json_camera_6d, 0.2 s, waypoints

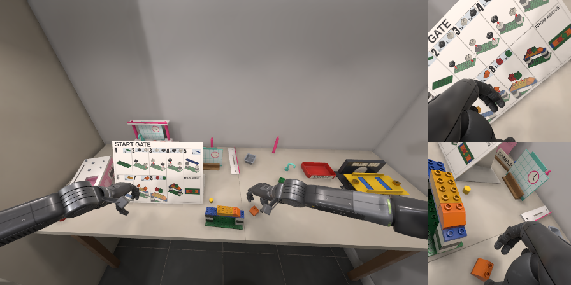R 185 271 670, 0 80 60, -56 -50 66, 48, tips 15 15 124, 24 79 125, 7 78 125, -10 40 66, -21 39 59. L -325 240 596, 0 80 60, -11 60 -79, 48, tips 15 -15 124, 23 -78 125, 6 -78 125, -10 -40 66, -22 -39 59. Base. Camera 1484, 0 -80 -60
{"right": {"position": [0.185, 0.271, 0.670], "rotation": [-0.828, 0.337, -0.449, -0.561, -0.497, 0.662], "gripper": 0.048, "thumb": [0.015, 0.015, 0.124], "index": [0.024, 0.079, 0.125], "middle": [0.007, 0.078, 0.125], "ring": [-0.010, 0.040, 0.066], "little": [-0.021, 0.039, 0.059]}, "left": {"position": [-0.325, 0.240, 0.596], "rotation": [0.993, 0.071, -0.089, -0.114, 0.598, -0.794], "gripper": 0.048, "thumb": [0.015, -0.015, 0.124], "index": [0.023, -0.078, 0.125], "middle": [0.006, -0.078, 0.125], "ring": [-0.010, -0.040, 0.066], "little": [-0.022, -0.039, 0.059]}, "base": [0.000, 0.000, 0.000]}

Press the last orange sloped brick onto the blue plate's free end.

{"right": {"position": [0.185, 0.271, 0.670], "rotation": [-0.828, 0.336, -0.450, -0.561, -0.497, 0.662], "gripper": 0.048, "thumb": [0.015, 0.015, 0.124], "index": [0.023, 0.078, 0.125], "middle": [0.007, 0.078, 0.125], "ring": [-0.010, 0.041, 0.066], "little": [-0.021, 0.039, 0.059]}, "left": {"position": [-0.325, 0.241, 0.596], "rotation": [0.993, 0.073, -0.088, -0.114, 0.597, -0.794], "gripper": 0.048, "thumb": [0.014, -0.014, 0.124], "index": [0.023, -0.078, 0.125], "middle": [0.006, -0.078, 0.125], "ring": [-0.010, -0.040, 0.066], "little": [-0.021, -0.039, 0.059]}, "base": [0.000, 0.000, 0.000]}
